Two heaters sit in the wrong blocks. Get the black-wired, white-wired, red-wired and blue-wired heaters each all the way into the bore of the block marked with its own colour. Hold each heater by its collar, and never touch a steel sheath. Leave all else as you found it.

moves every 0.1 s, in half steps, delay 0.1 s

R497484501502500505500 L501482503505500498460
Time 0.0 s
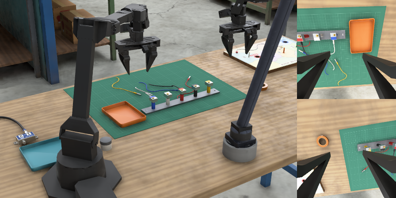C527 R579669666502600499408501460066 L490672634499600498408499461066

L507486508505498498460
L517494512506496496460
L533508519506490496461
R497484501 L552524526507488494500
L561540525507488494500
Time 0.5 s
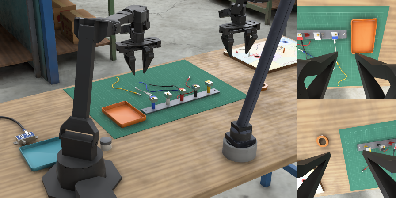C527 R579669666502600499408501460066 L492674635500600498410499457031

L559552520507488494500
L544558515
L526556510
L514552504503498499500
L508538501
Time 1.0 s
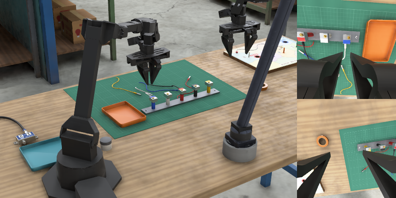C527 R579669666502600499408501460066 L500684638502600500412502452015

L507524499
hold
hold
hold
hold
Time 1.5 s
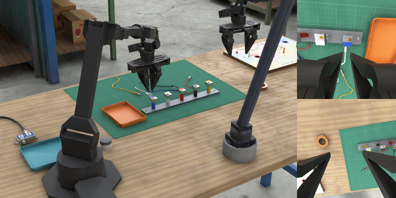C527 R579669666502600499408501460066 L500690638502600500413502451015

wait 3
L506498501
L506506501
L508516501
L509524500
L511524500
L510518502
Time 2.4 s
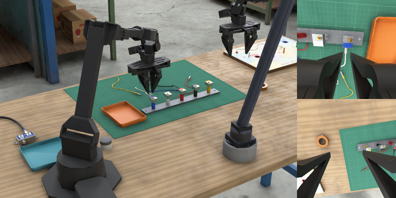C527 R579669666502600499408501460066 L500693638502600500413502451015

L508510501
hold
hold
hold
L505486504503500499485
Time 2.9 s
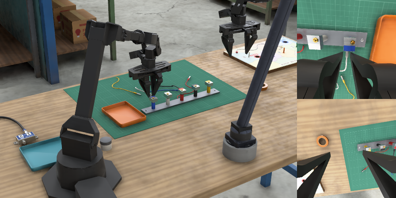C527 R579669666502600499408501460066 L501697638502600500413502451015

L504480506505500498500
L503478508
hold
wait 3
L495480515505498498500
L486482522507496499500
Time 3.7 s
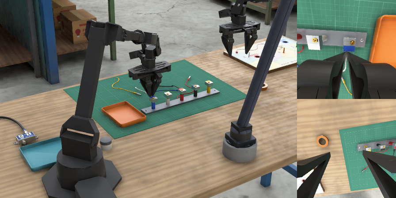C527 R579669666502600499408501460066 L501697638502600500413501451004

L483482527
L484482530
L484484530505498498500
L488484526
L492484523
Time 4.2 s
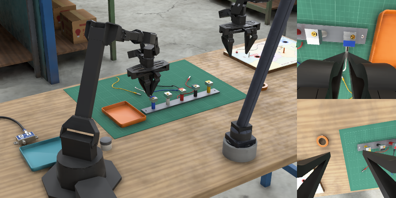C527 R579669666502600499408501460066 L499697639502600501413502450004

L495484520503500497500
hold
hold
hold
hold
L499484517
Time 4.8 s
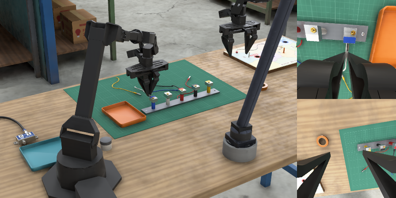C527 R579669666502600499408501460066 L499697641502600500413502451004

L496484523
L491484529505500498500
L490482537
L504480544
L522478547
L547478547
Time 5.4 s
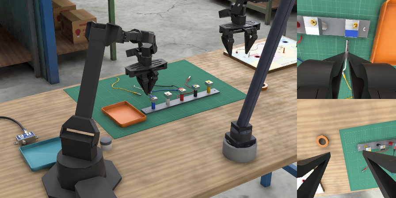C527 R579669666502600499408501460066 L498697644502600500413502451004

L564480547
L573480537
L571480528507504499500
L552470515
L532462506508502497500
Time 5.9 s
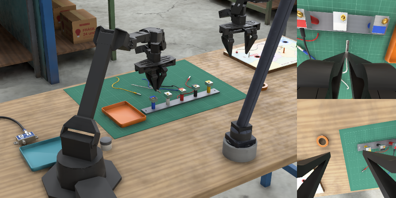C527 R579669666502600499408501460066 L505697651502600500413502450004

L519462502508500497500
L513466501
hold
hold
hold
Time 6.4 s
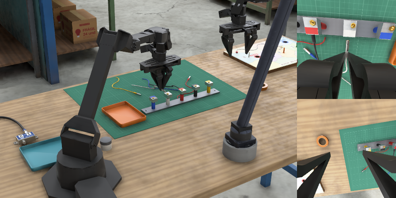C527 R579669666502600499408501460066 L510696651501600501413502451004

hold
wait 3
L510464502
L511466500
L512466499
L514464498
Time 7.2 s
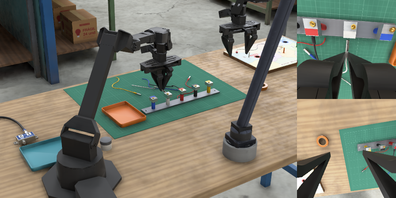C527 R579669666502600499408501460066 L510697650501600501413502451004

L520460494509502495500
L527458493508502493500
L528458491
L531460490505504494500
hold
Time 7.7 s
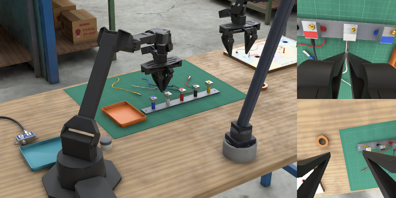C527 R579669666502600499408501460066 L511697650501600501413502451004

L532460488
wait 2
L512470503506502496500
L497476516505498498500
L494478519
hold
L494478517505500498500
L498474514
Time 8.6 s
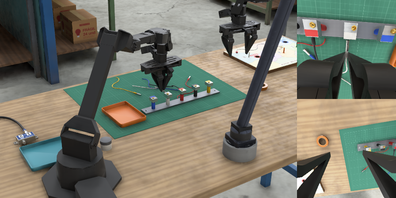C527 R579669666502600499408501460066 L511697650501600501413502451004

L502468510506500496500
L506462505508500497500
L508462501
L512462499
L512462497
L517460497509502495500
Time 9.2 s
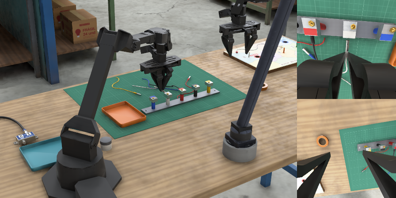C527 R579669666502600499408501460066 L510697650501600501413501451004

L520460496
L524460496508502493500
L526462492
L526464490505504494500
L526464492
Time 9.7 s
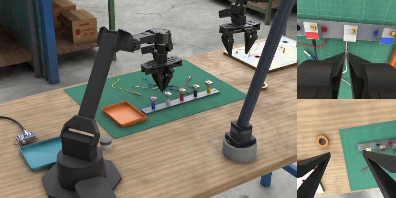C527 R579669666502600499408501460066 L511697649502600501413502451004

L522464495
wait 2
L525464494
L526464490508504497500
L530464487
L531464485510504498500
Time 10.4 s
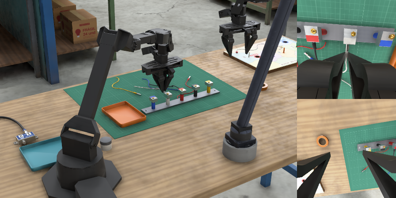C527 R579669666502600499408501460066 L512697648502600501413502451004

L531464485
hold
hold
hold
L527464488
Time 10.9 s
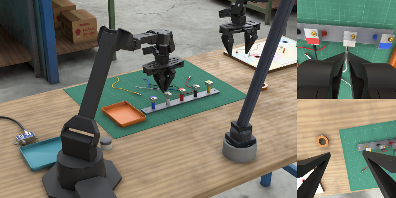C527 R579669666502600499408501460066 L512697647501600503413502451004

L528464486
L530464483
L532464482
hold
hold
hold
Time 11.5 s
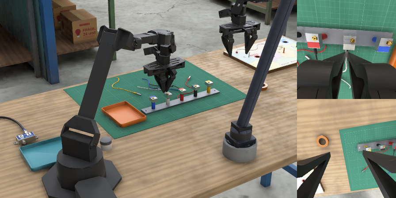C527 R579669666502600499408501460066 L513697646501600502413502451004

L526466490
L527466488
L529466485
hold
L519466493506502496500
L512466499508502497500
hold
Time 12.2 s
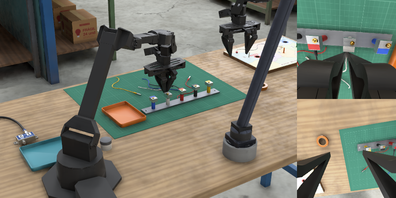C527 R579669666502600499408501460066 L514697645501600503413502451004

hold
L512466499505500498511
hold
hold
hold
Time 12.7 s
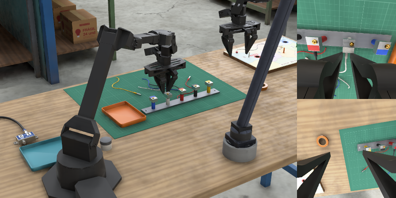C527 R579669666502600499408501460066 L514697645500600503413502451015

hold
hold
hold
hold
hold
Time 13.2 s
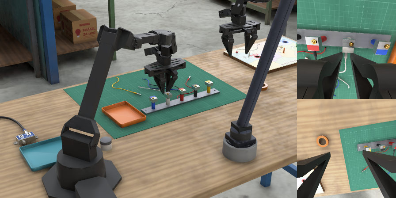C527 R579669666502600499408501460066 L513697645500600503413501451015

hold
R494486499502500505460 L511462505
R480490495500498504460 L510444507509502495500
R460494486499498506460 L505422509
R420494477498496510460 L484398506
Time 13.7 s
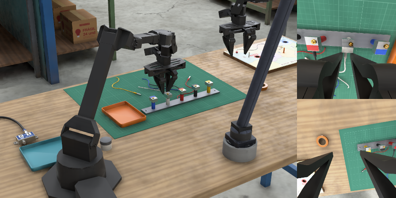C527 R579669666502600499408501460051 L513697644499600502413501451015

R382490469496494514500 L458378501509500495500
R353488462496492518500 L421374495507498494500
R336490459495490520500 L388384486
R330504458495490520500 L372410482504498495500
R329524460495490522500 L376434479504498495500
